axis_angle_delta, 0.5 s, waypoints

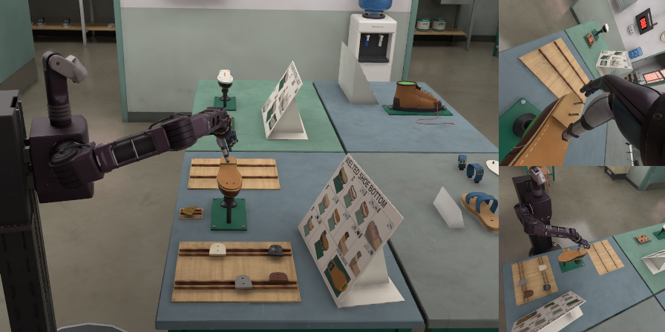R 581 102 184, 27 -6 -96, 27 96 1, 75, tips 13 -5 105, 20 83 106, 5 83 106, -8 34 56, -17 33 50. Base. Camera 137 -1671 970, 26 87 -41, 96 -27 2

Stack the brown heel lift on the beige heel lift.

position: 0.2 -5.4 5.1; rotation: 0.44 0.03 -0.90 9.8; gripper: 6.4; thumb: 0.0 0.6 0.0; index: 0.0 -0.5 -0.1; middle: 0.0 -0.6 0.0; ring: 0.0 0.0 -0.1; little: 0.0 0.0 0.0
base: 0.0 -0.1 0.0
